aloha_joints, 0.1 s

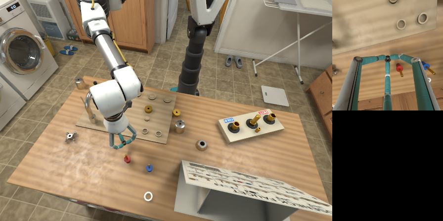R joints 81 71 -97 84 88 -73 -3, 534 -581 51, 0 0 -100, 96 27 0, 15, tips 0 -13 199, 12 8 199, -12 7 199. Torso joints 428. Base. Camera 864 -537 698, -54 23 -81, 32 95 5
[1.417, 1.238, -1.701, 1.459, 1.541, -1.279, -0.047, 0.08, 0.000, -0.013, 0.199, 0.012, 0.008, 0.199, -0.012, 0.007, 0.199, 0.428, 0.000, 0.000, 0.000]

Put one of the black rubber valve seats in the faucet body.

[1.425, 1.215, -1.685, 1.602, 1.500, -1.313, 0.123, 0.00, 0.000, -0.003, 0.196, -0.002, -0.001, 0.194, 0.002, -0.002, 0.194, 0.428, 0.000, 0.000, 0.000]
